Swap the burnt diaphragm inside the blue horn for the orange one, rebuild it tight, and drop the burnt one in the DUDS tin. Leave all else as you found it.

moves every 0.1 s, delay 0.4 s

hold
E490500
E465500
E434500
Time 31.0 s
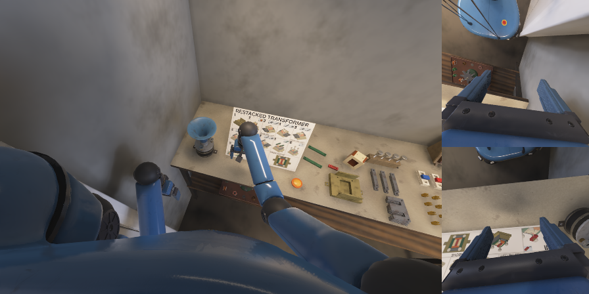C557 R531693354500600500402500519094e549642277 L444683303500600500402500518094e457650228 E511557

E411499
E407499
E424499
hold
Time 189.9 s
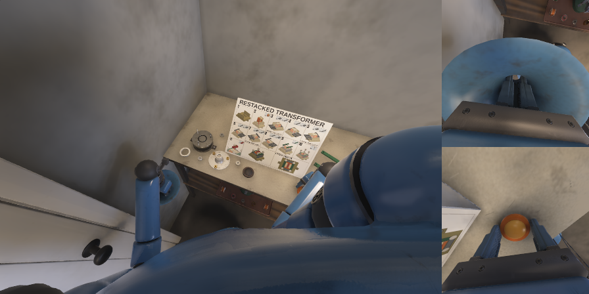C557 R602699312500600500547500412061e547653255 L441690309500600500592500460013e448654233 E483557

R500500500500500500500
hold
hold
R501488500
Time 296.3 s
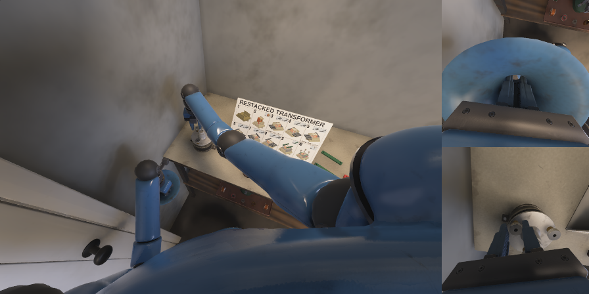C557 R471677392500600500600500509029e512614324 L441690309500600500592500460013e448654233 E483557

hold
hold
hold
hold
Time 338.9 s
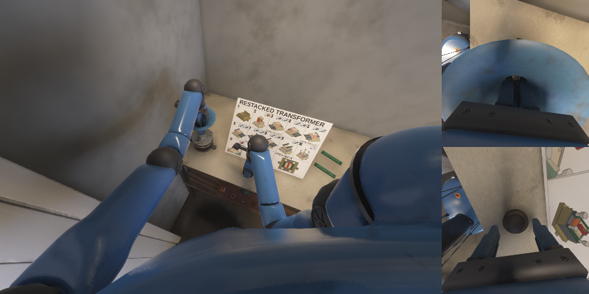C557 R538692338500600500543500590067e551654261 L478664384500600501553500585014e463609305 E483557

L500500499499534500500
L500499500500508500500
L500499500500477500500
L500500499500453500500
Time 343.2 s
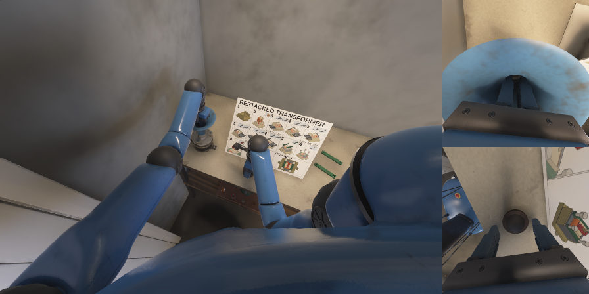C557 R538692338500600500543500590067e551654261 L478664383500600500590500456014e463608305 E483557

L500500500500559499500
L500500500500559499500
L500500500500559500500
L500500500500559500500
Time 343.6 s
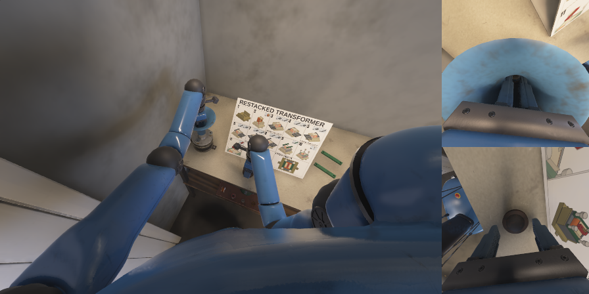C557 R538692338500600500543500590067e551654261 L478664383500600500523500403014e463608305 E483557

L500500501500559499500
L500500501500559500500
L500500501500559500500
L500500501500559500500
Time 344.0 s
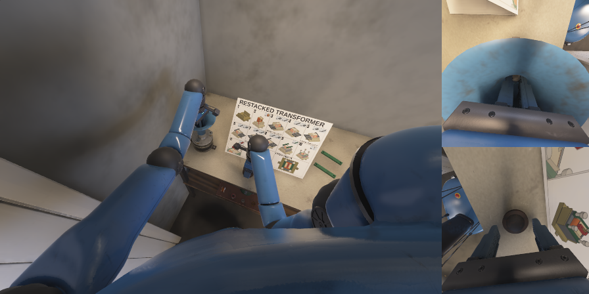C557 R538692338500600500543500590067e551654261 L478664383500600500438500421014e463609305 E483557

L500500501500559500500
L500500501499559500500
L500500501499559500500
L500500501500560500500
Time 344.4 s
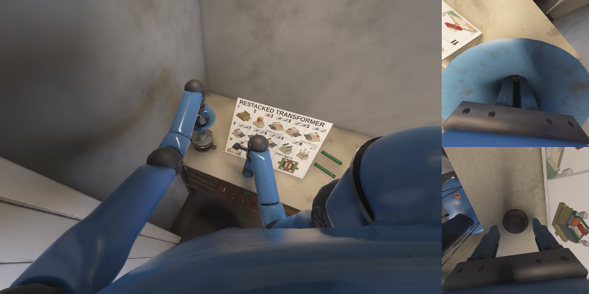C557 R538692338500600500543500590067e551654262 L478664384500600501400500499014e463609305 E483557

L500500500500560500500
L500500500500559500500
L500500500500559500500
L500500500500559500500
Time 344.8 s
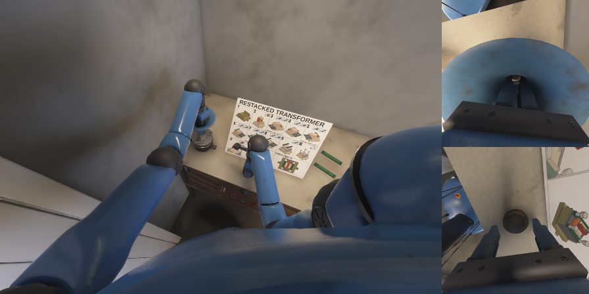C557 R538692338500600500543500590067e551654262 L478664384500600500446500584014e463609305 E483557

L500500500500559500500
L500500500500559500500
L500500500500559500493
L500500500500559500500
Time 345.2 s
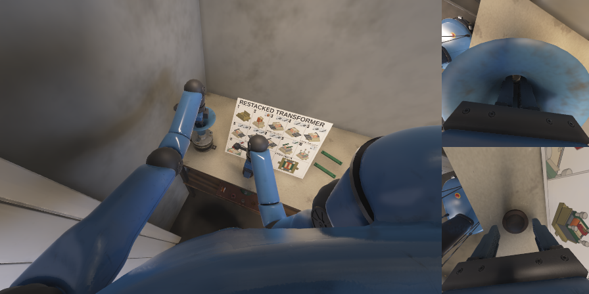C557 R538692338500600500543500590067e551654261 L478664383500600500522500598014e463609305 E483557

L500500500500555500500
L500500500500535500500
L500500500500509500500
L501500500500478500500
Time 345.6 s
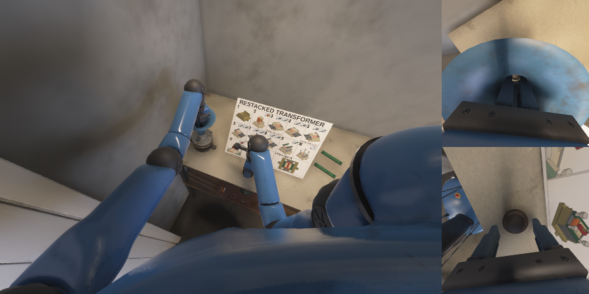C557 R538692338500600500543500590067e551654261 L478664383500600500590500544014e463609305 E483557

L501499500500454500500
L500499499500445500500
L500500499500444500500
L500500500500443500500
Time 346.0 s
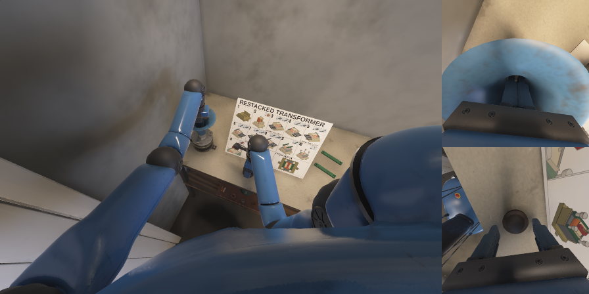C557 R538692338500600500543500590067e551654261 L478665383500600500600500510005e463608305 E483557

L500500500500443500500
L500500500500443500500
L500500500499443500500
L500499500500443500500
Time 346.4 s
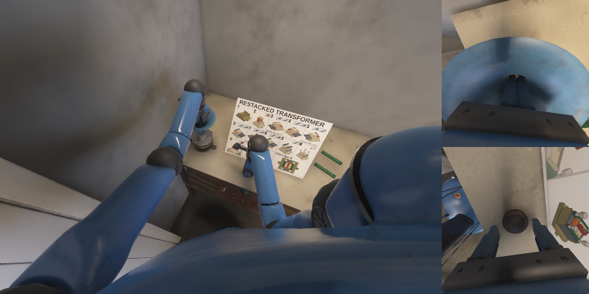C557 R538692338500600500543500590067e551654261 L478665383500600500561500579005e463609305 E483557

L500499500500443500500
L500500499500443500500
L500499500500443500500
L500500499499443500500
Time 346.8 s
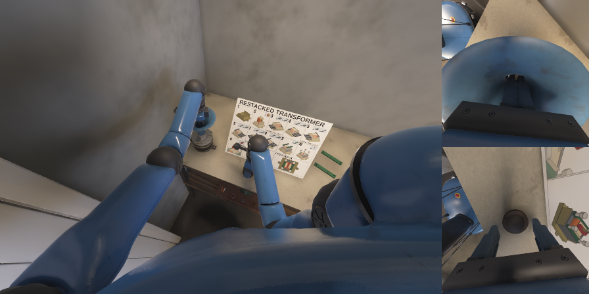C557 R538692338500600500543500590067e551654261 L478664384500600500479500598005e463608305 E483557

L500500500500443500500
L500500500500443500500
L500500500500443500500
L500499500500443500500
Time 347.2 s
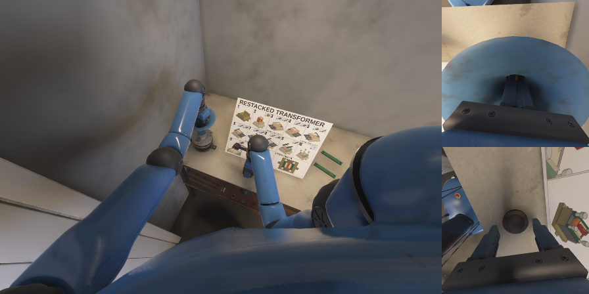C557 R538692338500600500543500590067e551654261 L478664383500600500408500538005e463608305 E483557

L500500499500447500525
L500500499500466500500
L500500500500486500500
L500499500500496500500
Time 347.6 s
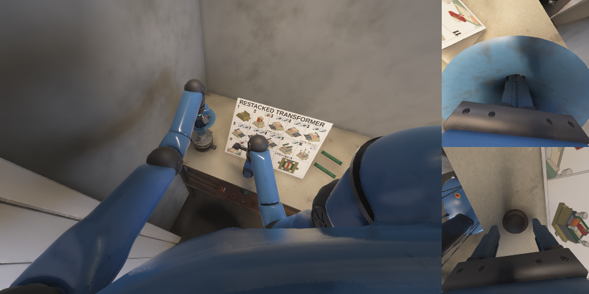C557 R538692338500600500543500590067e551654261 L478665384500600500407500464005e463608305 E483557

hold
hold
hold
hold
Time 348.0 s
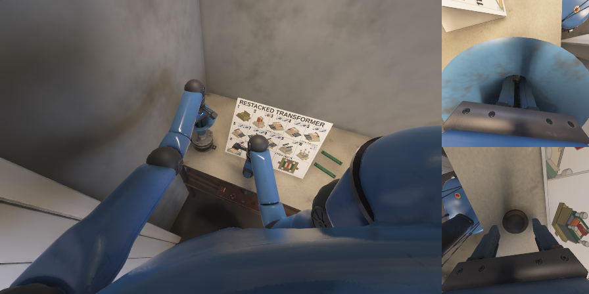C557 R538692338500600500543500590067e551654261 L478665383500600500430500429012e463609305 E483557

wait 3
L500499500500519500500
L500499500500539500500
L500499500500546500500
L500499500500544500500
L500499500500534500500
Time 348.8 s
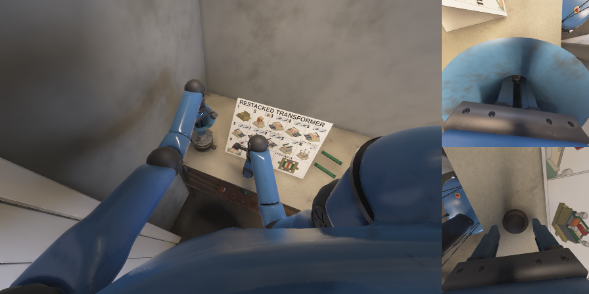C557 R538692338500600500543500590067e551654261 L478665383500600500430500429014e463609305 E483557

L500499500500525500500
L500499500500520500500
L500499500500519500500
L500499500500519500500
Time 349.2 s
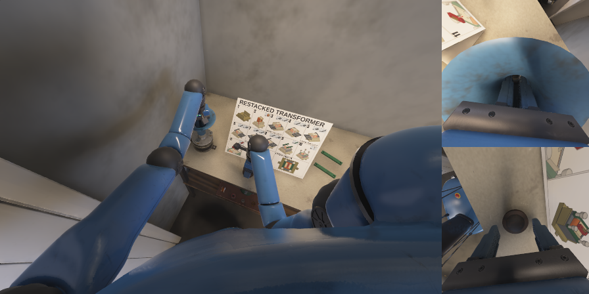C557 R538692338500600500543500590067e551654261 L478665383500600500401500484014e463609305 E483557

L500499500500519500500
L500499500500519500500
L500499500500519500500
L500499500500519500500
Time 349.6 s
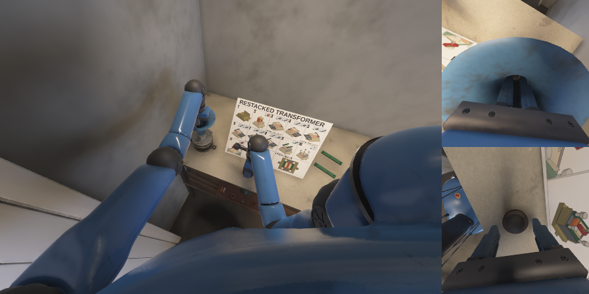C557 R538692338500600500543500590067e551654261 L478665383500600500402500518014e463609305 E483557

L500499500500519500500
L500499500500519500500
L500499500500519500500
L500499500500519500500
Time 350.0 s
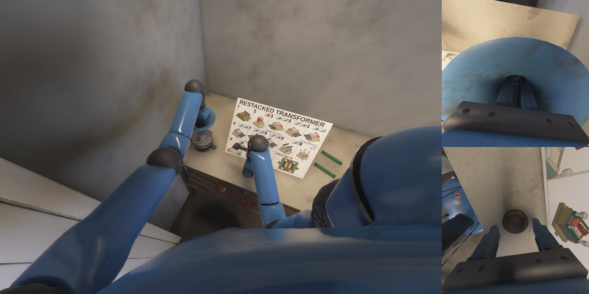C557 R538692338500600500543500590067e551654261 L478665383500600500411500545014e463609305 E483557

L500499500500519499500
L500499500500520499500
L500499500500520500500
L500499500500520500500
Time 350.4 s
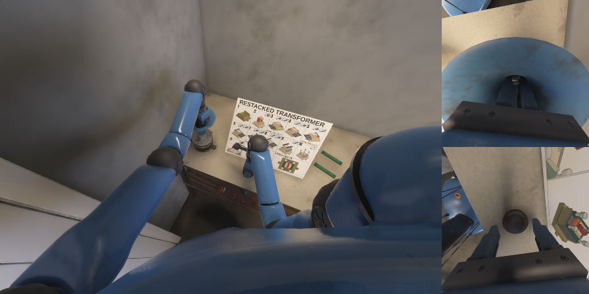C557 R538692338500600500543500590067e551654261 L478665383500600500428500569014e463609305 E483557

L500499500500519500500
L500499500500514500500
L500500500500500500500
hold
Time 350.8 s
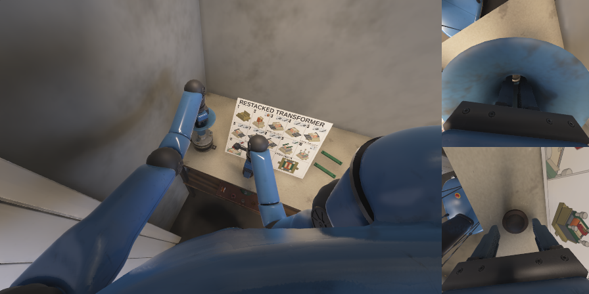C557 R538692338500600500543500590067e551654261 L478665383500600500451500587014e463609305 E483557

hold
hold
hold
hold
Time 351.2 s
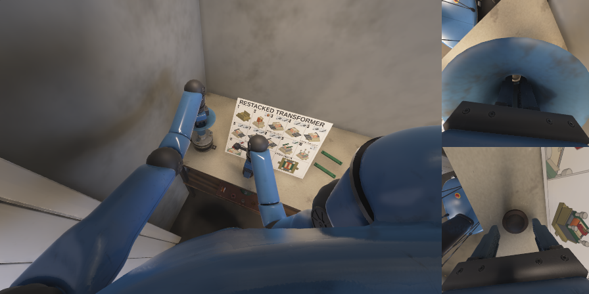C557 R538692338500600500543500590067e551654261 L478665383500600500462500592015e463609305 E483557

hold
hold
L500500500500505500500
L500500500500508500500
L500500500500507500500
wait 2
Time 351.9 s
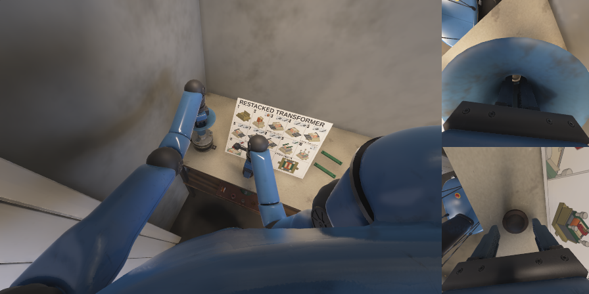C557 R538692338500600500543500590067e551654261 L478665383500600500462500592015e463609305 E483557

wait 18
L500500500500505500497
hold
hold
L500500500500505500508
L500500500500503500497
hold
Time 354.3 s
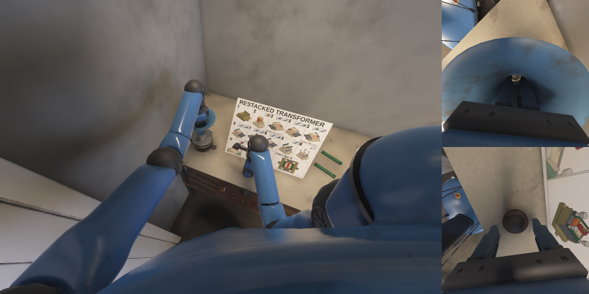C557 R538692338500600500543500590067e551654261 L478665383500600500465500594015e463609305 E483557

hold
L500500500500501500508
R500500500 L500499500
R500506500 L500490500502500499500
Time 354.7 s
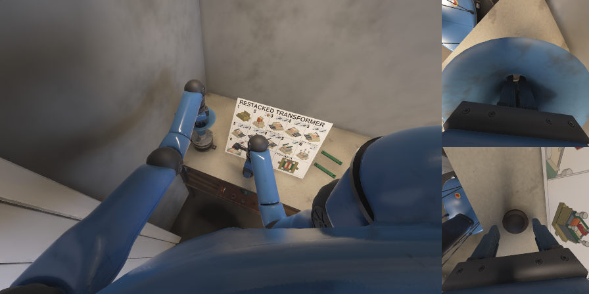C557 R538692338500600500543500590067e551654261 L478665383500600500468500595011e463609305 E483557

R500514500500500500497 L500480501506500499500
R500516499 L500472502509500499500
R500513499 L501468502510500498497
R500507500 L501466502510500498500
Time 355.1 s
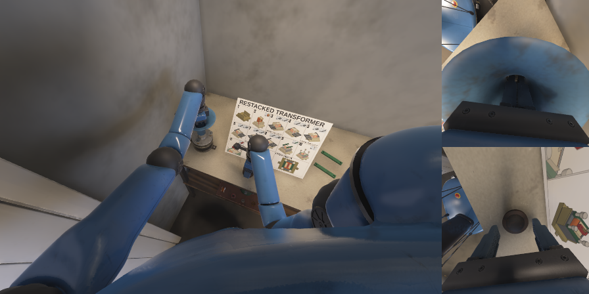C557 R538692338500600500543500590067e551654261 L478665383500600500469500595005e463609305 E483557

L500467501510499498540
R500500500500500500497 L498473488510499498540
L494480471510499498540
R499499499500500500497 L492490455509499498540
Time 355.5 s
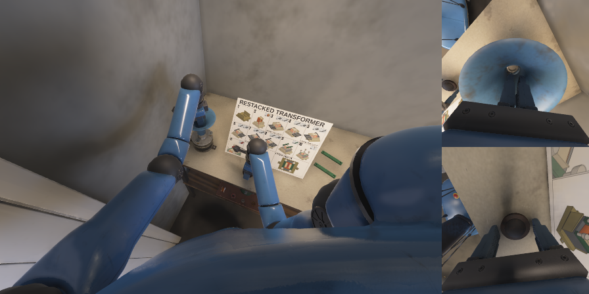C557 R538698338500600500543500590067e551654260 L478653384502599512469489595009e462615301 E483557

R499499499 L490499446509499498540
R500499499500500500497 L490514444505499498540
L490528447500499499540
L491539453496499501540
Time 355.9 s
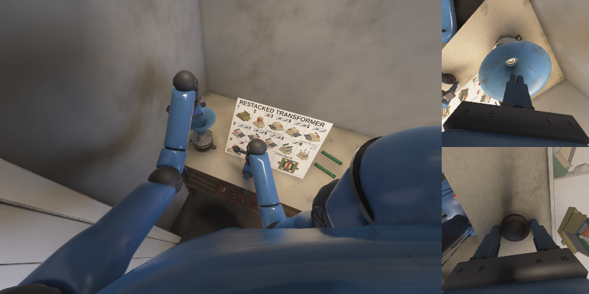C557 R538699337500600500543500590061e551654260 L477641378505596528467475591003e461624293 E483557

L492546457493499501540
L492549458490499501537
R500500500 L492548458489499502500
L492547458488500502500
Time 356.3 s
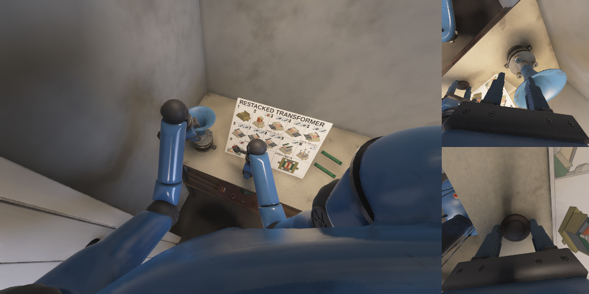C557 R538698338500600500543500590057e551654260 L473646356507593536465468588043e457641273 E483557

L492547458487500502500
L493542461486499503500
L494535466486499503500
L496526475490499502500
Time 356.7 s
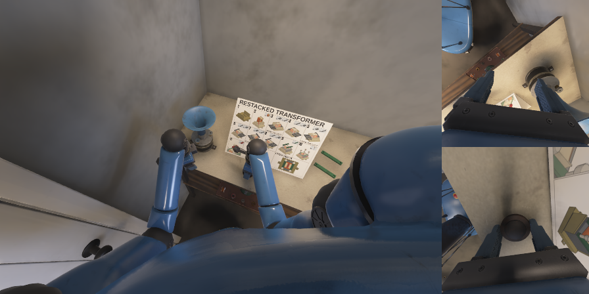C557 R538699338500600500543500590057e551654260 L469669335504597522465481592084e453651251 E483557

L497518484
L498509492499500500500
hold
L500500500
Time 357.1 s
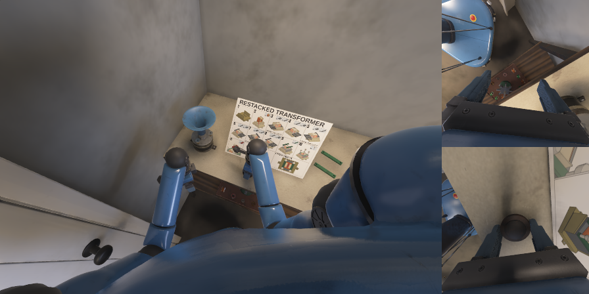C557 R538699338500600500543500590057e551654260 L466685320501600504464496593094e451652244 E483557

hold
hold
hold
R500499500 L500498500
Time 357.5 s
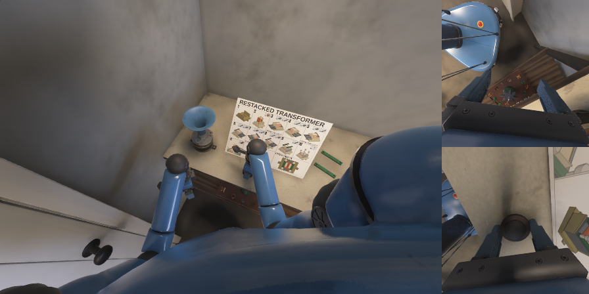C557 R538699338500600500543500590057e551654260 L465690316500600500464500593094e451653240 E483557

R500494500e500494499 L500494499e500494500
R500487500e500487499 L500487500e500487500
R500480500e500481499 L500481500e500481500
R500475499e500479500 L500476499e500479501
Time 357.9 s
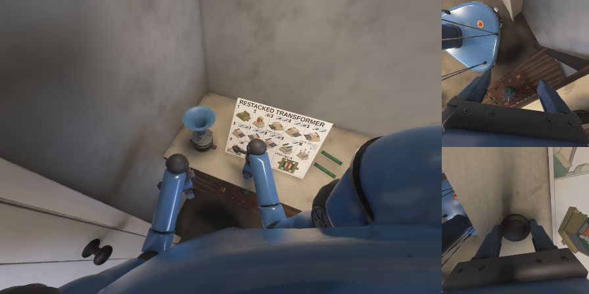C557 R538699338500600500543500590057e551654260 L465690316500600500464500593094e450653240 E483557

R500474500e500479500 L500474499e500479501
R500478500e500480500 L500477500e500479501
R500479500e500480500 L500479500e500479501
R500479500e500480499 L500480500e500479501
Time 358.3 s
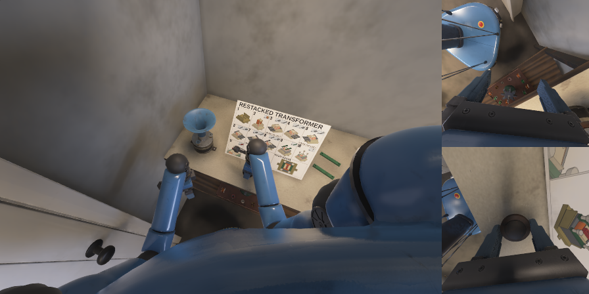C557 R538698338500600500543500590057e551654260 L465690316500600500464500593094e451653240 E483557

R500480500e500480499 L500480500e500480500
R500480500e500480499 L500480500e500480500
R500480500e500480499 L500480500e500480501
R500480500e500480499 L500480500e500480500
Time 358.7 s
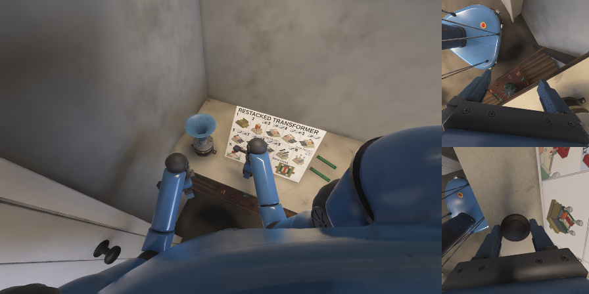C557 R538697338500600500543500590057e551654260 L465688316500600500464500593094e451653240 E483557

R500482500e500480499 L500483500e500480500
R500488500e500481498 L500488500e500481498
R500495500
hold
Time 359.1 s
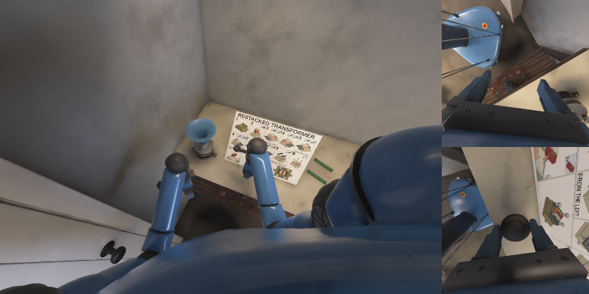C557 R538697338500600500543500590057e551654260 L465688316500600500464500593094e451653240 E483557

hold
hold
hold
B500499501
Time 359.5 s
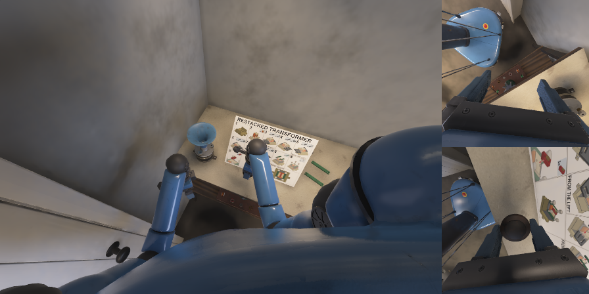C557 R538699338500600500543500590057e551654260 L465690316500600500464500593094e451653240 E483557

R500499499 B501494510
L501499500 B502484527
B503474544
B505467555
B506463560
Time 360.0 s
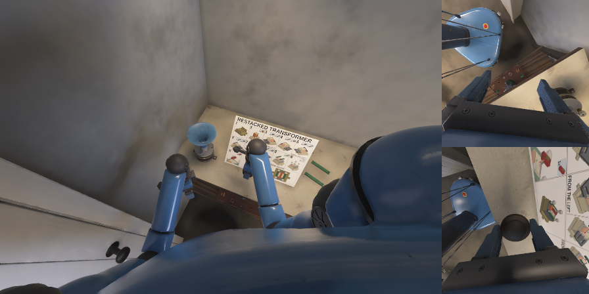C557 R538699338500600500543500590057e551654260 L465690316500600500464500593094e451653240 E483557

B506464559
B504470551
B503480537
B502491518
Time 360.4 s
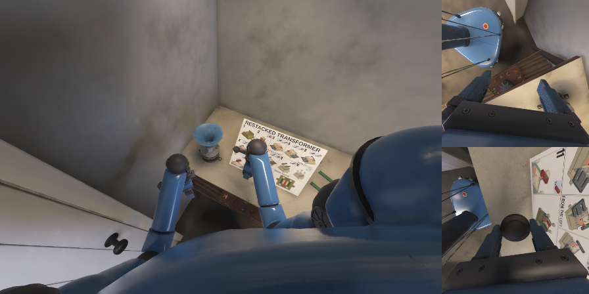C557 R539698338500600500543500590057e552654261 L466690316500600500464500593094e452653241 E483557

hold
hold
hold
hold
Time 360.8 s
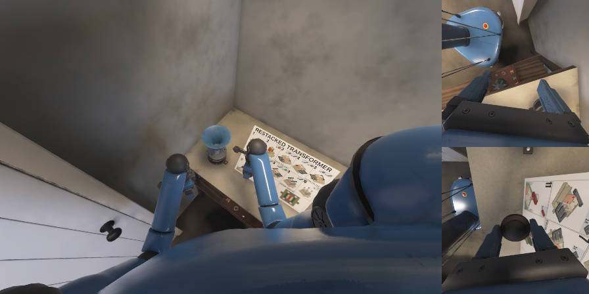C557 R537699337499600499543501590057e549654259 L465690315500600500464500593094e449653239 E483557

hold
hold
hold
hold
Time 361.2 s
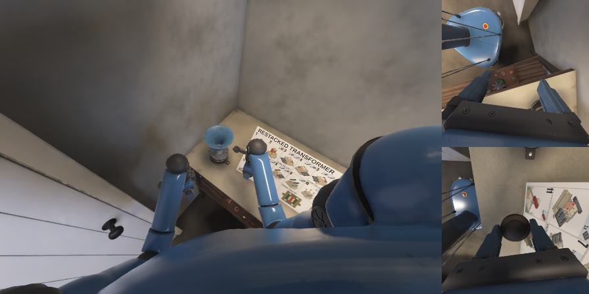C557 R539698338500600500543500590057e552654260 L466690316500600500464500593094e452653240 E483557

hold
R503492501502500498500
R508483504505500496500
R513475507507500495500
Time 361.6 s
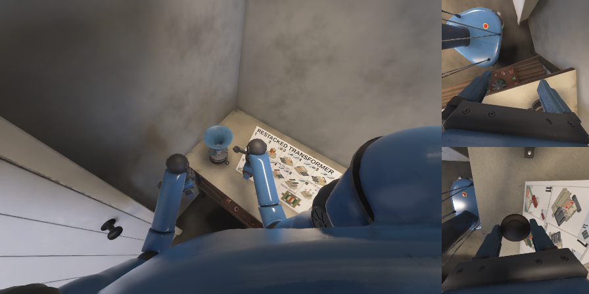C557 R538699337500600500543500590057e550654260 L465690316500600500464500593094e450653240 E483557

R517468510509500495500
R521462513511500494500
R524458516512500493500
R526457519512500493500
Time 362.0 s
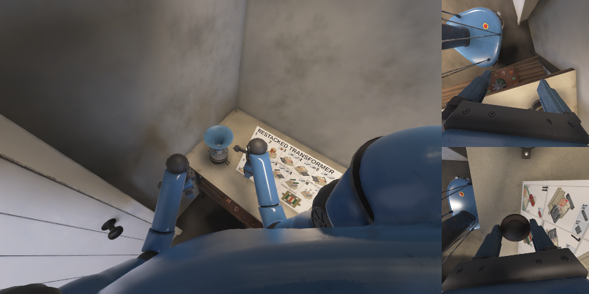C557 R540695339503600503543496590057e551654260 L465690316500600500464500593094e451653240 E483557

R529458521512500494500
R531461523511500495500
R532464524510500496500
R533468526508500497500
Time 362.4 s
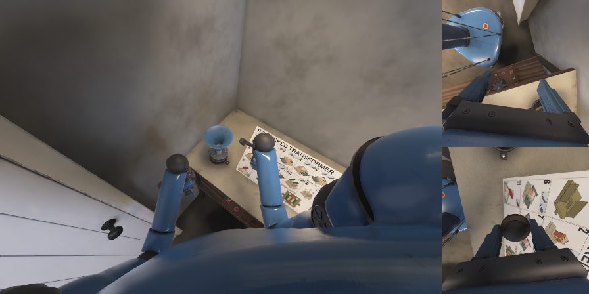C557 R549679344511598519542478588057e551654260 L465690316500600500464500593094e451653240 E483557

R535472528507499498500
R537478529505499499500
R538484530502500501500
R539495530499500503500
